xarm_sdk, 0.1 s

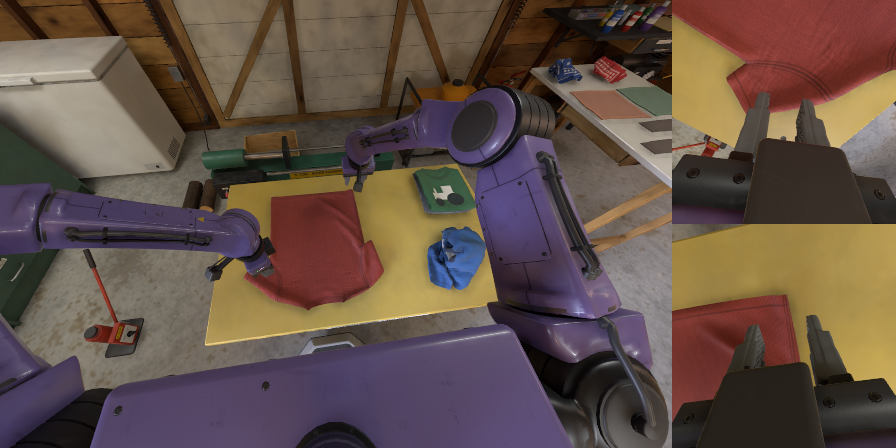R 652 -148 106, 30 -1 -95, -2 -100 1, 44. L 371 150 106, 7 -1 -100, -92 -39 -6, 29. Base. Head -8 58. Camera 118 -8 687, 53 -7 -85, -14 -99 0
right.set_servo_cartesian([652.3, -148.4, 105.7, 179.4, -17.5, -0.8])
right.set_gripper_position(396)
left.set_servo_cartesian([371.1, 150.4, 106.3, -176.7, -2.2, -67.2])
left.set_gripper_position(266)
base.move(0.0, 0.0, 0.0)
head.move(-7.9, 57.9)

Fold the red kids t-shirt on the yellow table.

right.set_servo_cartesian([653.5, -149.6, 101.5, 179.5, -16.8, -0.8])
left.set_servo_cartesian([370.6, 104.5, 111.5, -175.6, -3.6, -58.0])
